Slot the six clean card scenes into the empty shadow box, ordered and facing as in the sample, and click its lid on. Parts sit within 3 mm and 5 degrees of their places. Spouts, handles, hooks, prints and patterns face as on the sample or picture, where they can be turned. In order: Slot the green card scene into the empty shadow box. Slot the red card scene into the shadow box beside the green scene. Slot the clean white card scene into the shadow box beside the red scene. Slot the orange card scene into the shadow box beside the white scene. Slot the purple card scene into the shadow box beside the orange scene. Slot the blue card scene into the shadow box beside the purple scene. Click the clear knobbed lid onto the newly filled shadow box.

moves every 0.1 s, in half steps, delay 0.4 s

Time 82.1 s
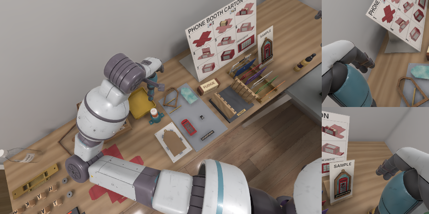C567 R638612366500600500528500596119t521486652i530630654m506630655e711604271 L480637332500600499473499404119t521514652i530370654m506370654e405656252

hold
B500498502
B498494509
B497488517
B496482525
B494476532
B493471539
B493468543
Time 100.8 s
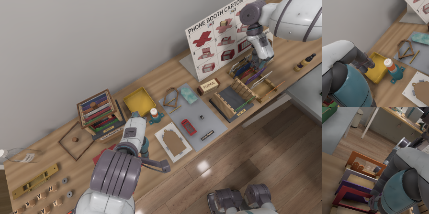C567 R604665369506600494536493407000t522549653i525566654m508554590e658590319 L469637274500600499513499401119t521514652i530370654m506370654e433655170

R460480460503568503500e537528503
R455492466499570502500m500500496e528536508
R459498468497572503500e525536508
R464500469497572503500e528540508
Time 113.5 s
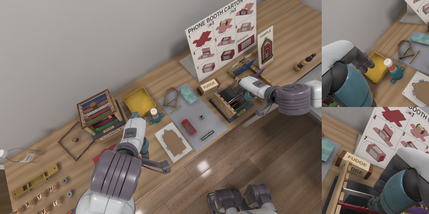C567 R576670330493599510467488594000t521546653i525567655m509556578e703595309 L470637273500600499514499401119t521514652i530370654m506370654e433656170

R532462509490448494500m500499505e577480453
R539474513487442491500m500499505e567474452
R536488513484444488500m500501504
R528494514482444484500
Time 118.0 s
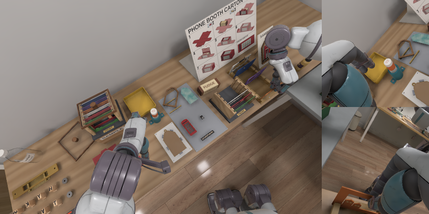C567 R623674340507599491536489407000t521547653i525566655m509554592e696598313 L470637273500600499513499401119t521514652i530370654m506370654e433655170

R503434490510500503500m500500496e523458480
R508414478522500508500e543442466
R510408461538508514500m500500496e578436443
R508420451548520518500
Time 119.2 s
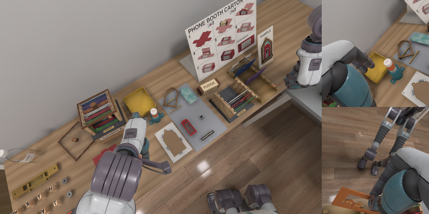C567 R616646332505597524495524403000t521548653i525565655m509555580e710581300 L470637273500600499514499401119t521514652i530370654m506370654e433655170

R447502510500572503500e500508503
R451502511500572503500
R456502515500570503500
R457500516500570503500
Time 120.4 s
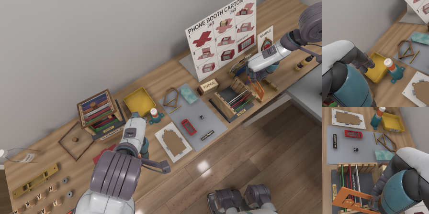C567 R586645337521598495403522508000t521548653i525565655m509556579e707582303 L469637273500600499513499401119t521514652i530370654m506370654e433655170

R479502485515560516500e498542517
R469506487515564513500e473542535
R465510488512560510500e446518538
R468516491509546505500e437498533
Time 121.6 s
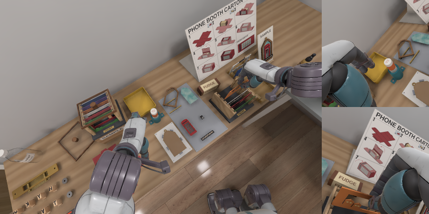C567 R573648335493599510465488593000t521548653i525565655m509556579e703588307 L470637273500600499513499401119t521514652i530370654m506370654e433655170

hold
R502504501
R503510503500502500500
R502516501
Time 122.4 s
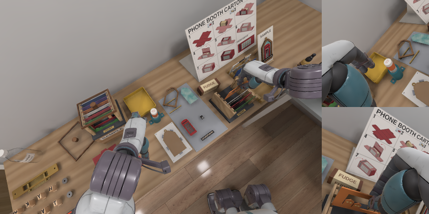C567 R574651335493599510465488593000t521548653i525565655m509556579e703589307 L470637273500600499513499401119t521514652i530370654m506370654e433655170

R500564500e492532512
R499556502e494528510
R500540500
R500522500
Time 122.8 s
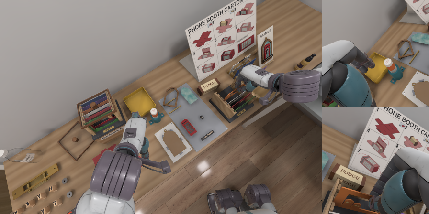C567 R574659335493599510465488593000t521548653i525565655m509556579e702593308 L470637273500600499513499401119t521514652i530370654m506370654e433655170

hold
R500500500t503512496i502490496
hold
Rt502509497i501492497
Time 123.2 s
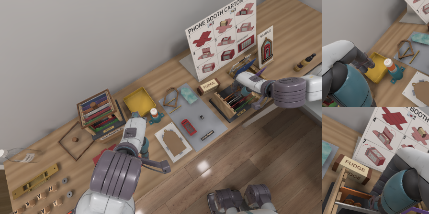C567 R574670335494599509465489593000t521548653i525565655m509556579e701599311 L470637273500600499513499401119t521514652i530370654m506370654e433655170

Rt500503499i500497499
R500502500t500499500i500499500
Rt500499500i500501500
R499502502t500499500
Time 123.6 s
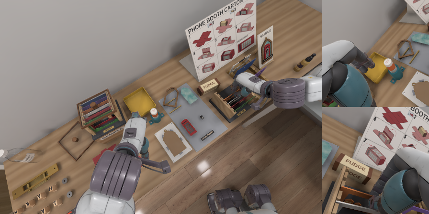C567 R574670335494599510465489593000t522548653i525565655m509556579e701599311 L470637273500600499513499401119t521514652i530370654m506370654e433655170

Rt500499500i500501500
R499500502t500497500i499503500
R499500502t500494500i499507499m500499504
R499496502t500496500m500499508
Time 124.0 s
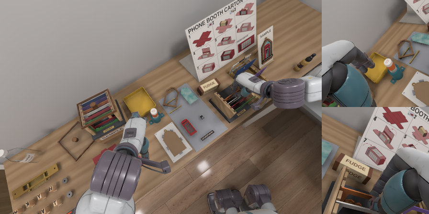C567 R573670335494599510465489593000t521546653i525567655m509556579e701600311 L470637273500600499513499401119t521514652i530370654m506370654e433655170

R499482502t500498500i499504500m500500506
R503466503t501501500i500501501m500500503
R521456518t500501500m500500503e528476482
R544456535e548482472
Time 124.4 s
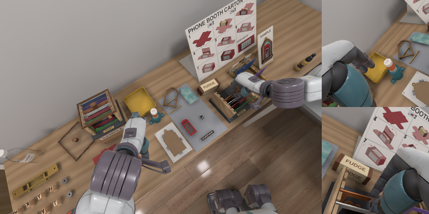C567 R573670336494599510465489593000t521542653i524571654m509555581e701600311 L470637273500600499513499401119t521514652i530370654m506370654e433655170

R566472552m500500503e568496464
R579492565500498500500m500500505e576512460
R585500570e579518457
R583500569502500501500e573520458
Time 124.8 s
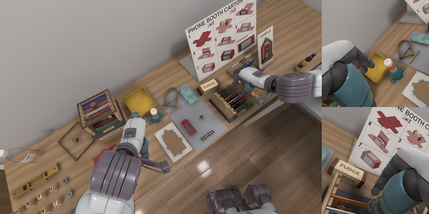C567 R576663338494599510465489593001t521542653i524573655m509554587e703597309 L469637273500600499513499401119t521514652i530370654m506370654e433655170

R582502568e564520460
R577510564e551518465
R556530545
R530546526
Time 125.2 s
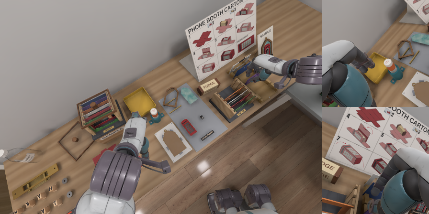C567 R594661352494599510464489593001t521542653i524573655m509554593e719598300 L470636273500600499513499401119t521514652i530370654m506370654e433656170

R512548510
R502536501
R498528499
R500524500
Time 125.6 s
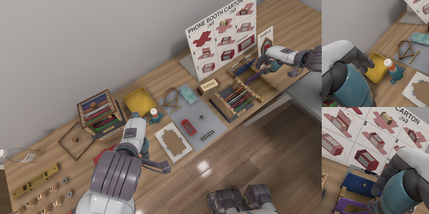C567 R609665363494599510464489593001t521542653i524573655m509554593e730602293 L470636273500600499513499401119t521514652i530370654m506370654e433655170

R500514500
R500506500
hold
hold
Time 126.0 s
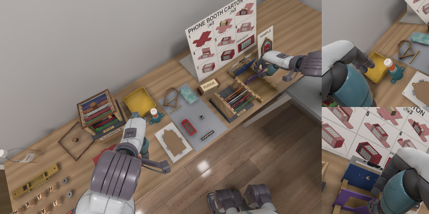C567 R609673364494599510465488593001t521542653i524573655m509554593e731607293 L470637273500600499513499401119t521514652i530370654m506370654e433655170

Rt500501500i500497500
Rt500504500i500494500
hold
Rt500504500i501494499
R500496500t500504500
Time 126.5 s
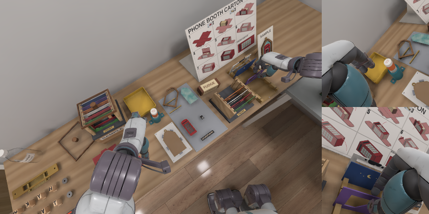C567 R609674364494599510465488593001t521542653i524573655m509554593e731608293 L470637273500600499514499401119t521514652i530370654m506370654e433655170

R500484500t500504500e500486497 Le500498500
R500466500t501503499i501496499m500500499e501480496
R500440500t501506497i501491497m500500496e501468493
R500418500t501510496i502487495e503462490
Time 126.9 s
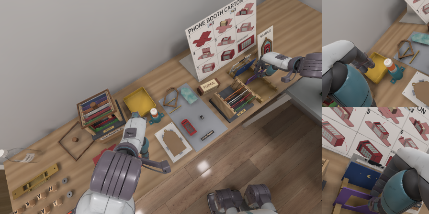C567 R609674364494599510465488593000t521546653i525567655m509554593e731608293 L470637273500600499513499401119t521514652i530370654m506370654e433655170

R497404497i502489496m500500496e497456492
R490402494m500500496e491454495
R463424476m500500496
R433456455m500500496
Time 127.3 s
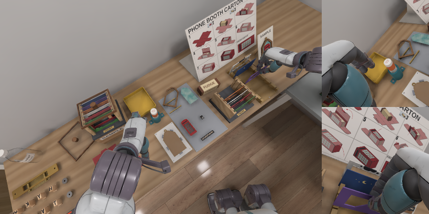C567 R609664364494599510465488593000t522547653i525565655m509555590e731604292 L470637273500600499513499401119t521514652i530370654m506370654e433655170

R415482445m500500496e440470536
R411496444e433470538
R411500441m500500496e428472538
R413500441e426476537
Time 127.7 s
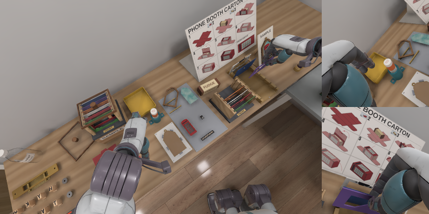C567 R604646360493599510465488593000t521547653i525565655m509555585e728595292 L470636273500600499513499401119t521514652i530370654m506370654e433655170

R419500446e429480534
R430504453m500501498e434480528
R451512468
R475520483
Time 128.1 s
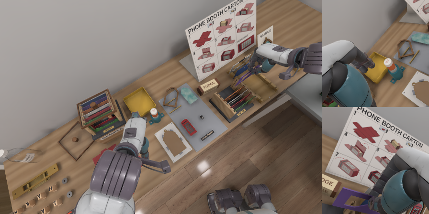C567 R584645348494599510465488593000t521547653i526565655m509555581e714589300 L470637273500600499514499401119t521514652i530370654m506370654e433655170

R491524495
R500520500
R500512500
hold
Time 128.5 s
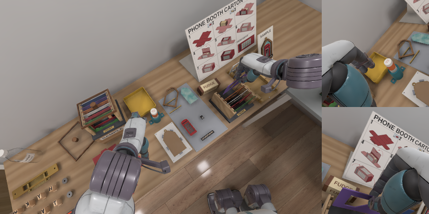C567 R570646340494599510465488593000t521547653i526565655m509556578e700585307 L469637273500600499513499401119t521514652i530370654m506370654e433655170

hold
hold
R502504501500502500500
R500508503
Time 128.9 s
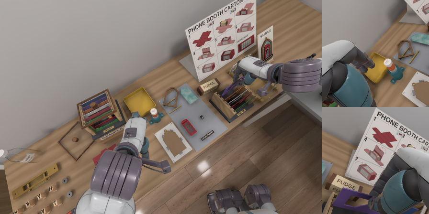C567 R570650339494599510465488593000t521547653i526565655m509556578e699587308 L470637273500600499513499401119t521514652i530370654m506370654e433655170

R499514502500502500500
R500520500
R500532500e499510504
R502544501e498516506
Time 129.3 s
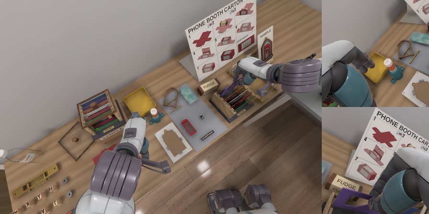C567 R570650339494599510465488593000t521547653i526565655m509556578e699587308 L470637273500600499513499401119t521514652i530370654m506370654e433655170

R500556500e499528510
R500564500t502511497e497538513
R500556500e497530510
R500542500
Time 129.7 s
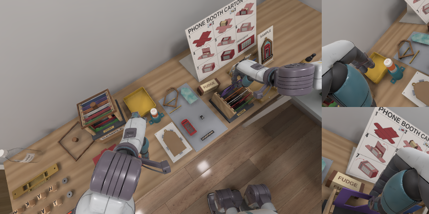C567 R570656340494599510466488593000t521548653i526565655m509556578e698589309 L470637273500600499513499401119t521514652i530370654m506370654e433655170

R500522500
R500504500499500502500
hold
R500500500500500500500
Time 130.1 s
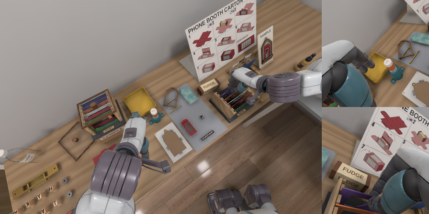C567 R570669340494599510466488593000t522548653i525565655m509556578e697596312 L470637273500600499513499401119t521514652i530370654m506370654e433655170

R500500500t502508498i501492498
Rt500503499i500497499
R500502500t500499500i500500499
Ri500501500
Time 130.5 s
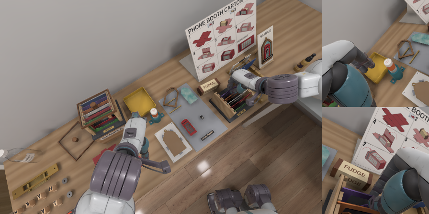C567 R570670340493599510466488593000t522548653i525565655m509556578e697598312 L470636273500600499513499401119t521514652i530370654m506370654e433655170

Rt500499500i500501500
R499500502i500501500
R497500503t500497500i500503500
R499500504t501496499i500504499
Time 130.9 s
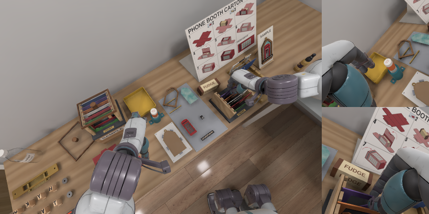C567 R570670340494599510466488593000t521547653i525566655m509556578e697598312 L470637273500600499513499401119t521514652i530370654m506370654e433655170

R500496503t501497500i500503500m500500502
R499482502t500499500i499504500m500499507
R502466504m500499509
R519456524m500499505e522474484
